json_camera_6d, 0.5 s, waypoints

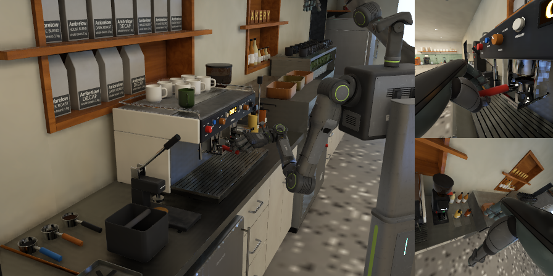R 583 -722 2253, 0 95 31, -32 -29 90, 114, tips 18 -13 147, 25 124 148, 5 125 149, -15 125 145, -33 123 122. L 137 60 2009, -77 60 21, 45 28 85, 15, tips 17 -39 147, 29 -72 149, 7 -72 149, -12 -52 66, -27 -50 61. Camera 892, 0 -95 -31
{"right": {"position": [0.583, -0.722, 2.253], "rotation": [-0.947, 0.098, -0.306, -0.321, -0.292, 0.901], "gripper": 0.114, "thumb": [0.018, -0.013, 0.147], "index": [0.025, 0.124, 0.148], "middle": [0.005, 0.125, 0.149], "ring": [-0.015, 0.125, 0.145], "little": [-0.033, 0.123, 0.122]}, "left": {"position": [0.137, 0.060, 2.009], "rotation": [-0.451, -0.748, 0.488, 0.450, 0.282, 0.847], "gripper": 0.015, "thumb": [0.017, -0.039, 0.147], "index": [0.029, -0.072, 0.149], "middle": [0.007, -0.072, 0.149], "ring": [-0.012, -0.052, 0.066], "little": [-0.027, -0.050, 0.061]}}

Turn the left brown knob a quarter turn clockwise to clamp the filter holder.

{"right": {"position": [0.583, -0.722, 2.253], "rotation": [-0.947, 0.097, -0.306, -0.321, -0.293, 0.900], "gripper": 0.114, "thumb": [0.018, -0.013, 0.147], "index": [0.025, 0.124, 0.148], "middle": [0.005, 0.125, 0.149], "ring": [-0.015, 0.125, 0.145], "little": [-0.033, 0.123, 0.122]}, "left": {"position": [0.138, 0.063, 2.014], "rotation": [-0.451, -0.746, 0.490, 0.451, 0.284, 0.846], "gripper": 0.001, "thumb": [0.019, -0.060, 0.140], "index": [0.026, -0.060, 0.145], "middle": [0.007, -0.062, 0.145], "ring": [-0.013, -0.051, 0.067], "little": [-0.026, -0.050, 0.061]}}
